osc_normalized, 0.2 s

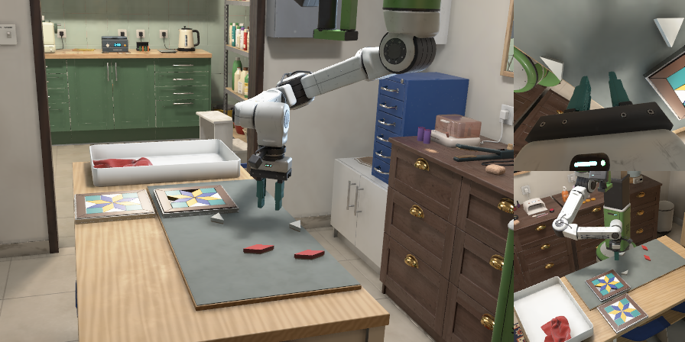R 506 310 57, 1 0 -100, 90 43 1, 35. Base. Camera -450 1380 565, 66 -70 -28, -72 -69 2

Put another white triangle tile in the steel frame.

[-0.253, -0.010, -0.006, -0.003, 0.010, 0.215, 0.25, 0.000, 0.000, 0.000]
